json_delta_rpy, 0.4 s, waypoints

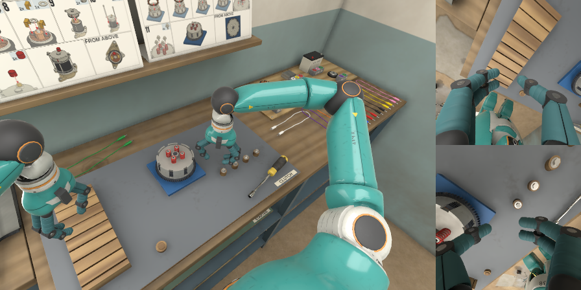R 485 -206 104, -1 -1 -100, -74 -68 1, 42, tips 0 -36 135, 12 24 130, -12 23 131. L 479 208 185, 0 0 -100, 50 -87 0, 30, tips 0 24 145, 12 -23 147, -12 -23 147. Base. Camera 130 133 692, 50 -47 -73, -60 -79 9

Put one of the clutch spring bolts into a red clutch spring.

{"right": {"position": {"x": -12.6, "y": -19.0, "z": -39.1}, "rotation": {"roll": -0.1, "pitch": 0.2, "yaw": 1.8}, "grip": 0.19, "thumb": {"thumb_x": 0.0, "thumb_y": 11.4, "thumb_z": -5.7}, "index": {"index_x": 0.0, "index_y": -7.4, "index_z": 0.1}, "middle": {"middle_x": 0.0, "middle_y": -7.4, "middle_z": 0.1}}, "left": {"position": {"x": 0.2, "y": 0.3, "z": 0.0}, "rotation": {"roll": 0.2, "pitch": -0.1, "yaw": 0.1}, "thumb": {"thumb_x": 0.0, "thumb_y": 0.1, "thumb_z": 0.0}, "index": {"index_x": 0.0, "index_y": 0.6, "index_z": -0.1}}}
